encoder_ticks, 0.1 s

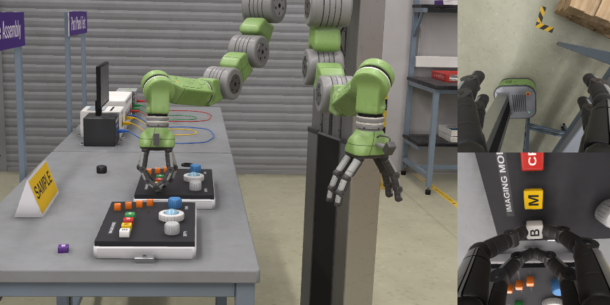R joints -35 32 15 52 148 112 18, 542 146 66, 5 13 -99, -94 35 0, 14, tips 18 -13 145, 18 17 145, -18 3 146, -18 -5 146. L joints 73 -9 67 50 126 141 -130, 213 616 127, 0 -1 -100, 100 -5 0, 126, tips 18 74 147, 18 -74 147, -18 -74 147, -18 74 147. Torso joints 810. Base. Camera 1051 1829 518, -38 -90 -20, -92 39 2
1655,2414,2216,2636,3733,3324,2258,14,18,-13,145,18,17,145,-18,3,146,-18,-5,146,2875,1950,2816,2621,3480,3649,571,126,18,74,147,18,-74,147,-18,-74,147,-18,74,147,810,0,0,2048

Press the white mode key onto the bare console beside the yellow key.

1655,2416,2206,2631,3743,3304,2267,0,19,26,116,19,-38,97,-18,-47,89,-18,47,90,2875,1950,2815,2621,3480,3649,571,126,18,74,147,18,-74,147,-18,-74,147,-18,74,147,810,0,0,2048
